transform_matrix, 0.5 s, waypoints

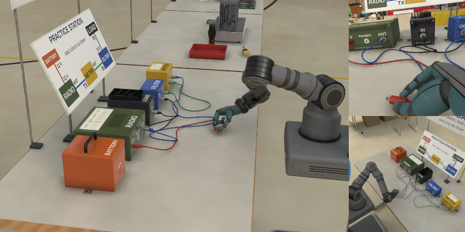R 425 -54 20, 23 74 -63, 96 -29 0, 2, tips 14 29 104, 13 49 104, 5 38 53. Base. Camera 293 1634 821, 16 -90 -41, -98 -18 1
matrix: 0.188 0.956 0.226 0.425 0.603 -0.295 0.741 -0.054 0.775 -0.003 -0.632 0.020; gripper: 0.002; thumb: 0.014 0.029 0.104; index: 0.013 0.049 0.104; middle: 0.005 0.038 0.053
base: 0.000 0.000 0.000

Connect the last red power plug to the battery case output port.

matrix: 0.366 0.813 0.453 0.474 0.508 -0.583 0.634 -0.053 0.780 -0.002 -0.626 0.063; gripper: 0.000; thumb: 0.015 0.038 0.101; index: 0.015 0.041 0.102
